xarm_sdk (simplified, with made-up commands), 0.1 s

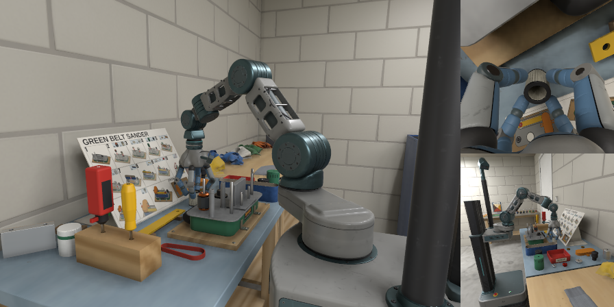R 553 -316 51, 0 0 -100, 96 27 0, 46, tips 0 -33 157, 31 0 157, 0 33 157, -32 0 157. Base. Camera 61 627 370, 35 -92 -17, -94 -35 1
arm.set_servo_cartesian([552.7, -316.1, 50.6, -179.9, -0.1, 105.4])
arm.set_gripper_position(246)
arm.move_thumb(0.0, -32.7, 157.0)
arm.move_index(31.5, 0.0, 157.4)
arm.move_middle(0.0, 32.7, 157.2)
arm.move_ring(-32.0, 0.0, 157.3)
base.move(0.0, 0.0, 0.0)

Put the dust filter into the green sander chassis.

arm.set_servo_cartesian([552.8, -316.2, 50.7, -179.9, -0.1, 105.4])
arm.set_gripper_position(206)
arm.move_thumb(0.0, -29.3, 157.0)
arm.move_index(26.4, 0.0, 157.4)
arm.move_middle(0.0, 28.6, 157.2)
arm.move_ring(-27.8, 0.0, 157.3)
